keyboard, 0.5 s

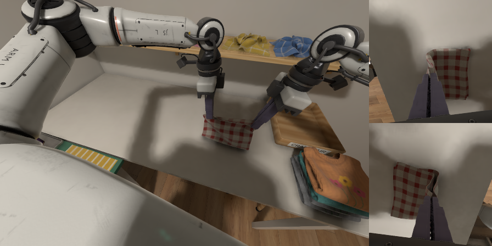R 256 338 285, -17 98 3, -29 -2 -96, 3. L 97 339 334, 16 98 -7, 30 3 95, 2. Base. Head 24 49. Camera 1280, 0 76 65, 100 0 0

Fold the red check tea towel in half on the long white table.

R> d9 r53 w29 i6 e1 l2 x3 L> d8 r54 w28 i7 q1 l2 x2
